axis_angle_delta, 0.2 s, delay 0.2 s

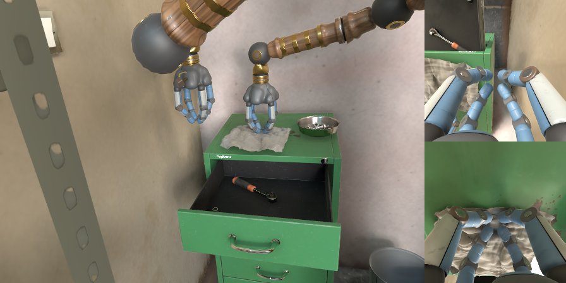R 797 18 867, 0 1 -100, -99 -11 0, 22, tips 0 -21 177, 21 0 177, -1 21 177, -20 1 177. L 777 284 975, -1 0 -100, -10 100 0, 21, tips 0 20 179, 20 0 179, 0 -20 179, -20 0 179. Camera -195 620 1297, 86 -34 -38, -40 -91 -10

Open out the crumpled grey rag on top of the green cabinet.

right position: 1.2 -1.0 -0.4; rotation: -0.60 -0.32 -0.73 0.4; gripper: 2.6; thumb: 0.0 -0.2 0.1; index: 0.2 0.0 0.1; middle: 0.1 0.2 0.1; ring: -0.2 -0.1 0.1
left position: 0.0 0.0 0.0; gripper: 2.0; thumb: 0.0 0.1 0.0; index: 0.0 0.0 0.0; middle: 0.0 0.0 0.0; ring: 0.0 0.0 0.0
